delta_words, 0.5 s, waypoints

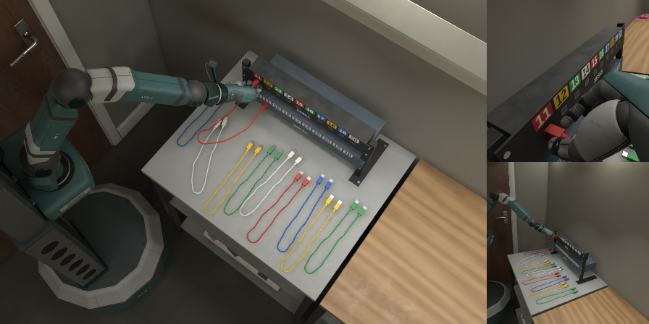R 12 1468 877, 32 66 68, 90 0 -43, 8, tips 16 32 124, 15 65 126, 7 45 65. Base. Camera 2480, -1 92 38, 100 1 0

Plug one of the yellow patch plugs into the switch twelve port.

R left 30 up 30 near 60 tipaway 2 cw 6 tipleft 1 open 1t499498501i500499499m500499508 B500500499
